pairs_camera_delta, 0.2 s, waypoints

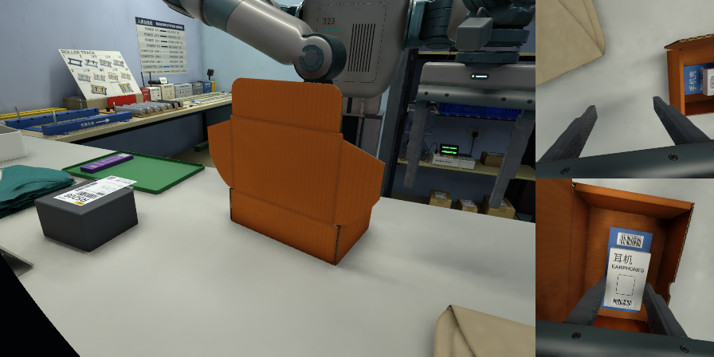R 81 44 586, -2 93 37, 60 -29 75, 60. L 262 13 431, -2 93 37, -80 -24 55, 96. Base. Camera 311, 2 -93 -37

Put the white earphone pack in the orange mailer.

R: position x=-1 y=+22 z=+9 rotation rx=-0.1 ry=-0.3 rz=-0.1 grip=-10 | L: position x=+0 y=+0 z=+0 rotation rx=-0.6 ry=+0.3 rz=-0.5 | base forward=+0 left=+1 turn_left=+0.0
